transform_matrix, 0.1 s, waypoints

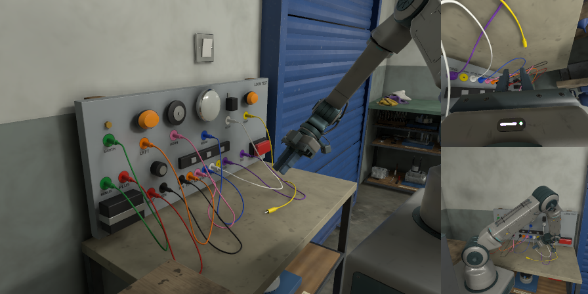R 532 -132 118, 24 66 -71, -94 34 0, 23. Base. Camera 8 620 453, 69 -67 -29, -69 -72 0
matrix: -0.236 -0.941 0.242 0.532 -0.666 0.338 0.664 -0.132 -0.707 -0.004 -0.707 0.118; gripper: 0.023
base: 0.000 0.000 0.000

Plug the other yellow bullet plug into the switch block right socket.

matrix: -0.108 -0.988 0.114 0.509 -0.698 0.157 0.699 -0.113 -0.708 -0.004 -0.706 0.085
